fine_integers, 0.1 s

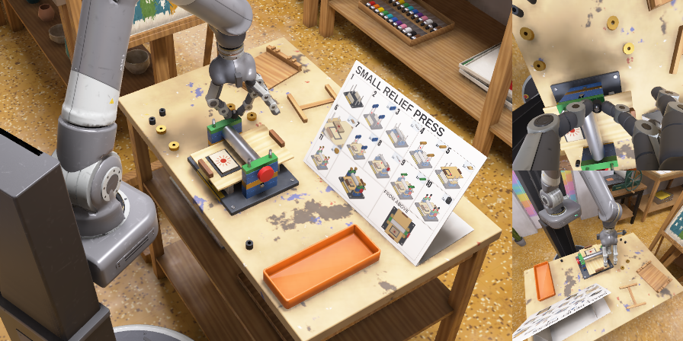R 559 16 138, 1 -1 -100, 79 -61 2, 12, tips 0 -19 176, 30 95 176, 0 16 178, -30 100 175. Base. Camera -530 -834 1305, 57 41 -71, 58 -81 0
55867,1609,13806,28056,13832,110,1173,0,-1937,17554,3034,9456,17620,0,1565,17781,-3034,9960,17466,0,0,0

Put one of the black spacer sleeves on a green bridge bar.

55876,1614,13395,28054,13829,123,0,0,-1200,17309,3034,9522,17620,0,233,17282,-3034,9920,17487,1,1,-5
